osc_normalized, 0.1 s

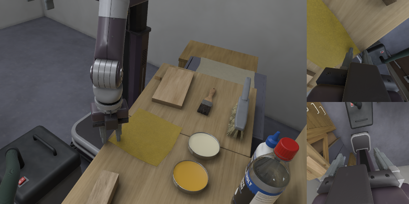R 350 19 1137, 0 0 -100, 0 -100 0, 94. L 495 470 899, -2 1 -100, 77 -64 -2, 30. Camera 848 809 1453, -66 -39 -65, -57 82 9

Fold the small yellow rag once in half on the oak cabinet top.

[0.000, 0.000, 0.000, 0.000, 0.000, 0.000, -1.00, -0.001, 0.001, -0.008, 0.000, 0.000, 0.000, 0.36]
